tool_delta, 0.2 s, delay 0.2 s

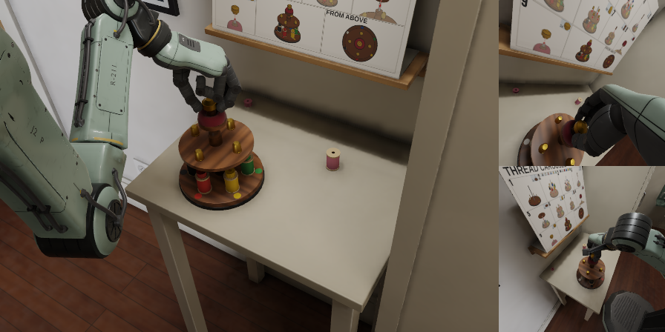R -124 590 779, 1 100 1, 99 -1 13, 24, tips 19 35 148, 31 77 150, 8 78 150, -13 51 67. Camera 800, -5 70 71, 100 8 0

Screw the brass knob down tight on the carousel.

R499500501501500440507t500496500i500503500m500503500r500499501
